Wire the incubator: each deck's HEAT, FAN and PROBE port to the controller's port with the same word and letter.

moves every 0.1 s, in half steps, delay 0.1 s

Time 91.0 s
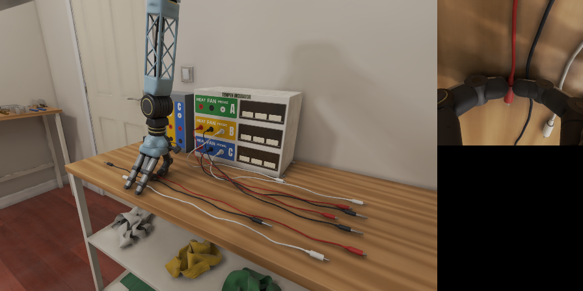C520 R442601435492600501453498412004t500486656i530617664m500513658r470611668e462419416

R503468500i500492506
R502462499
R503466498
R503480498
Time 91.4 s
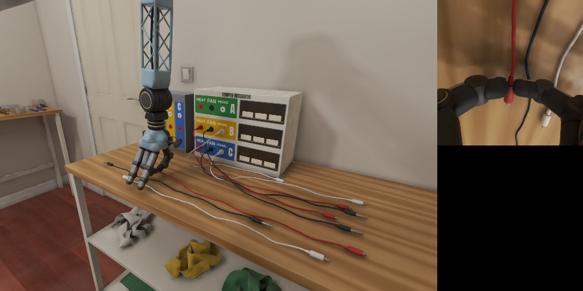C520 R442595435494600503452500412004t500486656i530609670m500513658r470604673e456412416

R503492500
hold
hold
Ri500507495r500508495
Ri500509493
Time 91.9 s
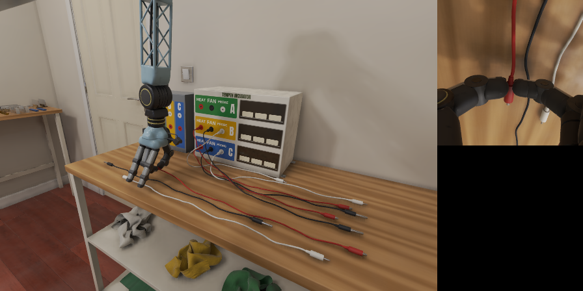C520 R443593435494600503452500412004t500486656i530608670m500513658r470604673e456410416

Ri500509493r500508494
Ri500508494r500508494
Rr500508494
Ri500507494r500508494
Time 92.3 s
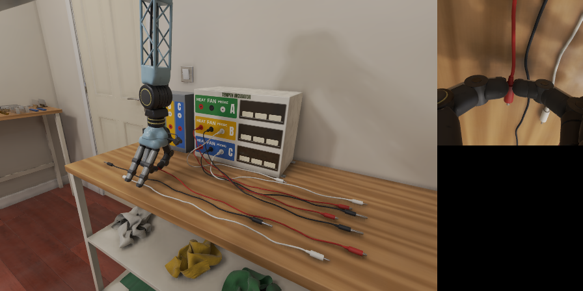C520 R443593435494600503452500412004t500486656i530614666m500513658r470609670e456410416

Ri500507494r500508494
Ri500507494r500507494
hold
hold
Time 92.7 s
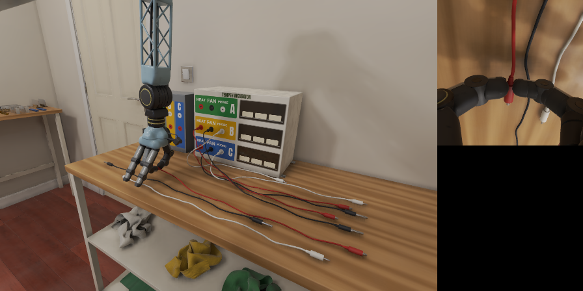C520 R443593435494600503452500412004t500486656i530621660m500513658r470616664e456410416

R502470503500502500500
R506440508500508500500
R517416520501526502500
R527412530502548503500
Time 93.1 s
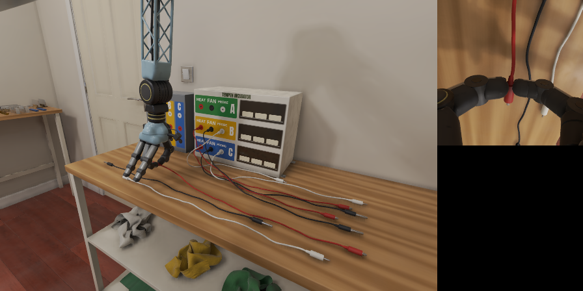C520 R443587436494600504450500413004t500486656i530625657m500513658r470616665e459404414

R534412539504562505500
R535418544504568505500
R538424544504570505500
R536428545505572504500
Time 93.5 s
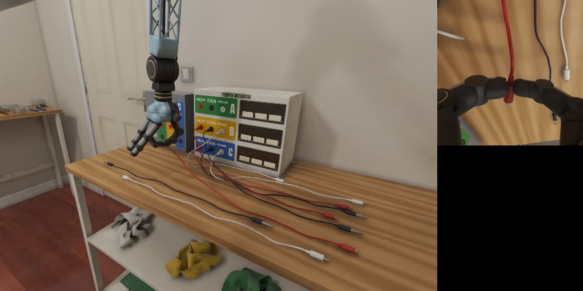C520 R450569444494599509420500440004t500486656i530625657m500513658r470616665e468390406

R535430544506572501500
R532430543506570501500
R535428546506568501500
R540428550507570500500
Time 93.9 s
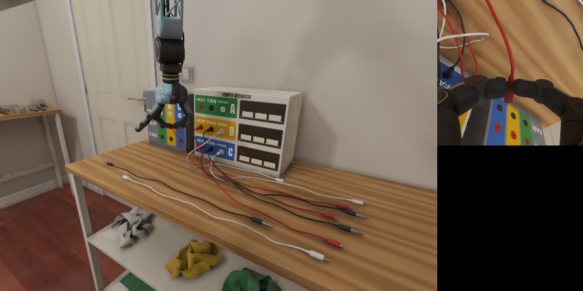C520 R457554453498599515401500488004t500486656i530625657m500513658r470616665e466378401

R543432560506568498500
R545444566503562498500
R546474571503542498500
R542502566502522499500
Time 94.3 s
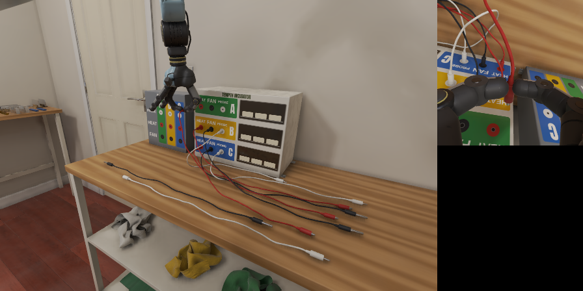C520 R466540465506598517407500536004t500486656i530625657m500513658r470616665e460371398

R533518550
R522518536
R510510517
hold
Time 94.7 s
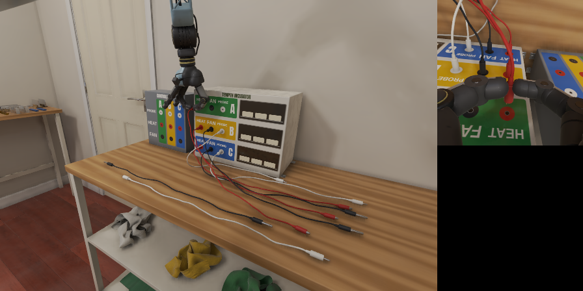C520 R473542476508598517411500545004t500486656i530625657m500513658r470616665e463377401

hold
R500500500502500499500
R500500500
hold
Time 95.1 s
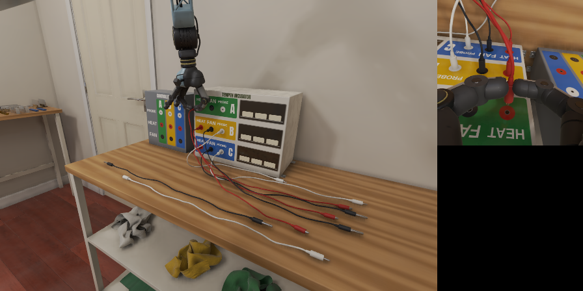C520 R474543477509598517411500545004t500486656i530625657m500513658r470616665e463378402

hold
hold
R504500509
R509500518
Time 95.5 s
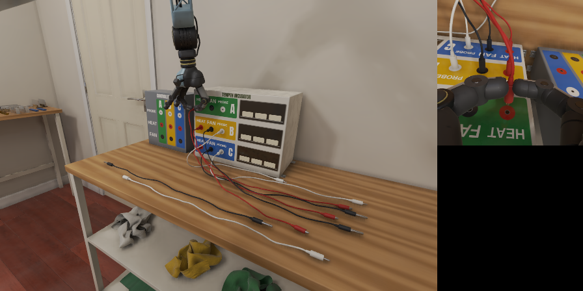C520 R474543477509598518411500545004t500486656i530625657m500513658r470616665e463378402

R513500520e502512506
R511500514e501508504
R507500512
R506500511502500499500
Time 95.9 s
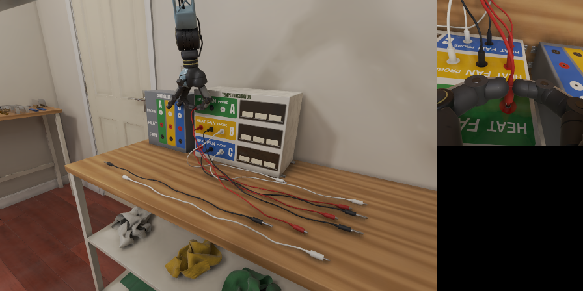C520 R476543481509598517411500545004t500486656i530625657m500513658r470616665e463380402

R506496511508498497500
R506490511511496494500
R506486511511496494500i500502498r500508494
R505486514508496497500
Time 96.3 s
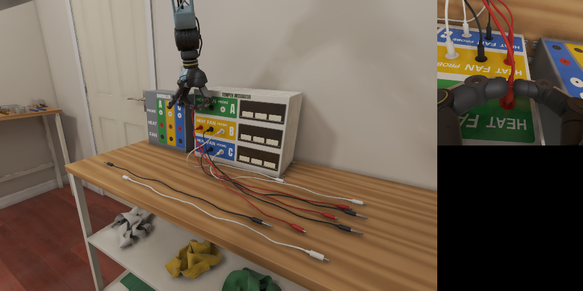C520 R476542482511597522410500543004t500486657i530625657m500513659r470616665e462379403

R508486517r500507494
R510488520504498499500r500507493
R510490523r500505496
R510492520
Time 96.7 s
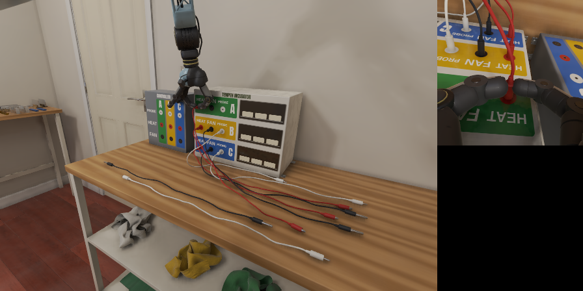C520 R477541484511596524409500542004t500485658i530625657m500513659r470624657e461379402

R509490518
R508492517
R505496514
R502498509r500499501
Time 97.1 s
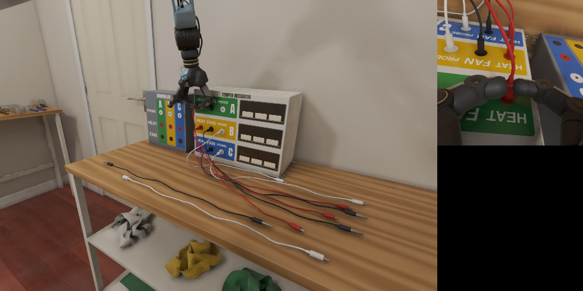C520 R477541484511596524409500542004t500485658i530625657m500513659r470627655e461379403

hold
R503498508
Rr500499501
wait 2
R501500504t500512493i500501499m500481489r500500499
R501500502t500501499i500501500m500497499r500500499
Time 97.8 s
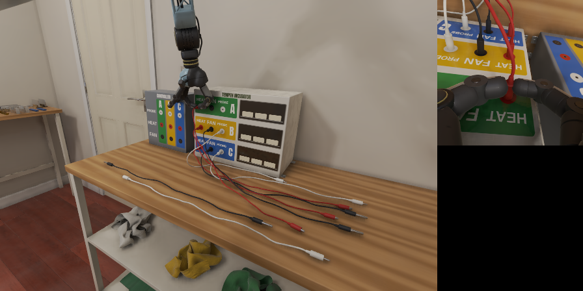C520 R477541484511596525409500542004t500485658i530625657m500513659r470626656e461379403

Rt500499500m500500501r500501500
R500496497m500501500r500502499
R495478486t500499500i500501499r500503498
R486460471499498498500m500500499r500499501
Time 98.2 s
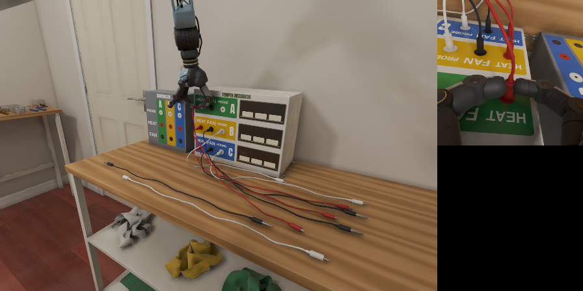C520 R477541484511596525409500542007t500484658i530624658m500514660r470627654e460378402

R469450448497490500500t500495500m500504500
R453460430497478502500r500497503
R430492427494464502500
R412524433491452502500t500499500
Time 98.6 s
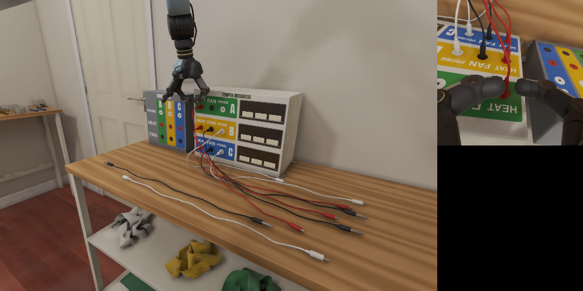C520 R471533474509596525406500535013t500481658i530623659m500517660r470626655e458367396

R394552452491442502500m500501500
R391564472491436502500
R395570484490434500500
R398570491490434500500i500502498
